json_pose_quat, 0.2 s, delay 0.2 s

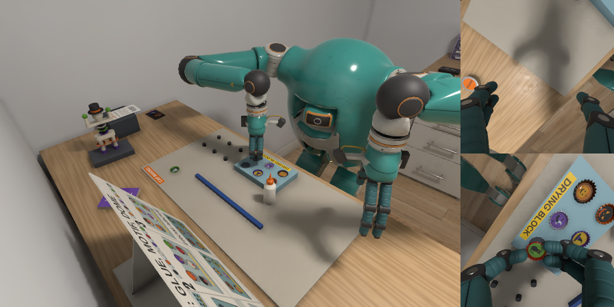R 380 -43 46, 0 0 -100, 74 67 0, 22, tips 0 -22 129, 12 16 131, -12 16 130. L 427 318 131, 0 0 -100, -82 -57 0, 126, tips 0 73 146, 12 -71 147, -12 -71 147. Base. Camera 880 443 557, -51 -63 -59, -75 66 -5
{"right": {"position": [0.380, -0.043, 0.046], "rotation": [0.002, -0.403, -0.915, 0.000], "gripper": 0.022, "thumb": [0.000, -0.022, 0.129], "index": [0.012, 0.016, 0.131], "middle": [-0.012, 0.016, 0.130]}, "left": {"position": [0.427, 0.318, 0.131], "rotation": [0.000, -0.887, 0.461, 0.002], "gripper": 0.126, "thumb": [0.000, 0.073, 0.146], "index": [0.012, -0.071, 0.147], "middle": [-0.012, -0.071, 0.147]}, "base": [0.000, 0.000, 0.000]}

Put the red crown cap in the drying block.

{"right": {"position": [0.382, -0.042, 0.038], "rotation": [0.004, -0.404, -0.915, 0.000], "gripper": 0.007, "thumb": [0.000, -0.019, 0.128], "index": [0.012, 0.014, 0.130], "middle": [-0.012, 0.014, 0.130]}}
